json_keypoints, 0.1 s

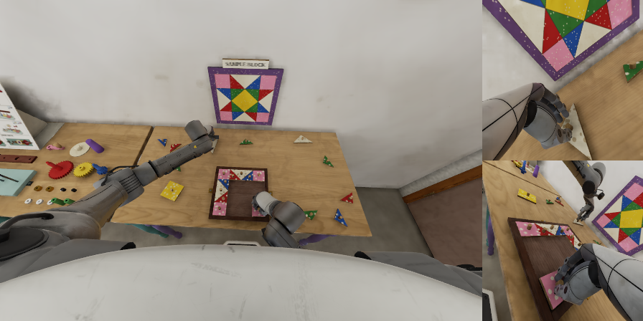R 334 -72 835, -1 0 -100, 83 55 -1, 4, tips 17 40 134, 26 61 135, 7 59 135, -11 46 62. L 709 198 838, 0 0 -100, -100 1 0, 20, tips 16 -33 134, 26 -70 135, 7 -68 135, -10 -43 71. Base. Head 2 57. Camera 124 3 1557, 54 2 -84, 4 -100 0
{"right": {"points": [334.8, -71.8, 955.3, 323.8, -78.5, 835.4, 343.7, -65.3, 835.2], "thumb": [16.8, 39.9, 134.1], "index": [26.1, 61.0, 135.4], "middle": [6.8, 58.8, 135.1], "ring": [-11.2, 45.9, 61.7]}, "left": {"points": [708.8, 198.2, 958.5, 688.7, 198.4, 838.5, 728.7, 198.0, 838.5], "thumb": [15.6, -32.7, 134.2], "index": [25.7, -69.7, 135.1], "middle": [6.6, -68.3, 135.4], "ring": [-10.4, -43.4, 70.9]}, "base": [0.0, 0.0, 0.000], "head": [0.036, 0.996]}

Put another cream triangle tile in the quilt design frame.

{"right": {"points": [331.8, -74.4, 951.7, 322.5, -80.2, 831.8, 339.1, -69.2, 831.6], "thumb": [16.8, 44.9, 133.1], "index": [25.1, 58.0, 134.4], "middle": [6.7, 57.8, 134.9]}, "left": {"points": [708.4, 198.7, 947.3, 692.3, 198.8, 827.2, 725.3, 198.4, 827.4], "thumb": [16.6, -36.7, 134.2], "index": [25.7, -65.7, 135.1], "middle": [6.6, -63.3, 135.4], "ring": [-10.4, -43.4, 71.0]}, "head": [0.034, 0.995]}
